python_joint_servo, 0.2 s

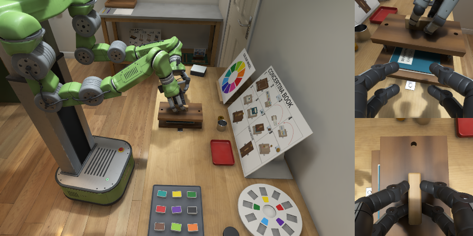R joints -16 -1 85 39 41 -126 141, 603 -58 906, 37 5 -93, 15 -99 0, 11, tips 18 -12 145, 18 15 145, -18 15 146, -18 -12 145. L joints 10 -15 97 24 90 -112 53, 573 80 897, 26 -77 -58, -95 -32 0, 42, tips 18 29 147, 18 -29 146, -18 -29 146, -18 29 147. Torso joints 566. Base. Camera 706 -813 1539, -11 73 -68, 98 17 3
right.servo_j([-0.286, -0.010, 1.482, 0.676, 0.722, -2.200, 2.464])
right.gripper.move(0.011)
right.move_thumb(0.018, -0.012, 0.145)
right.move_index(0.018, 0.015, 0.145)
right.move_middle(-0.018, 0.015, 0.146)
right.move_ring(-0.018, -0.012, 0.145)
left.servo_j([0.177, -0.266, 1.687, 0.410, 1.578, -1.957, 0.931])
left.gripper.move(0.042)
left.move_thumb(0.018, 0.029, 0.147)
left.move_index(0.018, -0.029, 0.146)
left.move_middle(-0.018, -0.029, 0.146)
left.move_ring(-0.018, 0.029, 0.147)
torso.move(0.566)
base.move(0.000, 0.000, 0.000)

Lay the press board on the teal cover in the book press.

right.servo_j([-0.347, 0.008, 1.470, 0.656, 0.689, -2.179, 2.504])
right.gripper.move(0.000)
right.move_thumb(0.018, 0.020, 0.126)
right.move_index(0.018, -0.029, 0.115)
right.move_middle(-0.018, -0.030, 0.115)
right.move_ring(-0.018, 0.030, 0.116)
left.move_thumb(0.018, 0.029, 0.146)
left.move_index(0.018, -0.029, 0.147)
